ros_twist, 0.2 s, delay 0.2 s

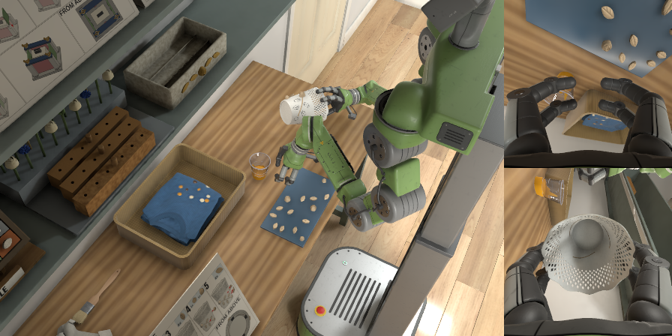R 437 -246 161, 57 81 14, -29 4 96, 112, tips 19 -65 147, 18 64 147, -18 64 147, -18 -62 147. L 415 54 112, 30 10 -95, -42 91 -3, 32, tips 18 24 131, 18 -24 131, -18 -24 131, -18 24 131. Base. Camera -22 1138 1606, 28 -55 -78, -87 -49 3

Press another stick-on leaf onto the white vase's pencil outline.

right_twist: {linear: {x: 0.000, y: 0.000, z: 0.000}, angular: {x: 0.00, y: 0.00, z: 0.00}}
right_gripper: {position: 0.097}
right_thumb: {thumb_x: 0.000, thumb_y: 0.000, thumb_z: 0.000}
right_index: {index_x: 0.000, index_y: 0.000, index_z: 0.000}
right_middle: {middle_x: 0.000, middle_y: 0.000, middle_z: 0.000}
right_ring: {ring_x: 0.000, ring_y: 0.000, ring_z: 0.000}
left_twist: {linear: {x: -0.033, y: 0.127, z: -0.123}, angular: {x: 0.07, y: 0.00, z: 0.56}}
left_gripper: {position: 0.031}
left_thumb: {thumb_x: 0.000, thumb_y: 0.000, thumb_z: 0.000}
left_index: {index_x: 0.000, index_y: 0.000, index_z: 0.000}
left_middle: {middle_x: 0.000, middle_y: 0.000, middle_z: 0.000}
left_ring: {ring_x: 0.000, ring_y: 0.000, ring_z: 0.000}
cmd_vel: {linear: {x: 0.000, y: 0.000}, angular: {z: 0.00}}
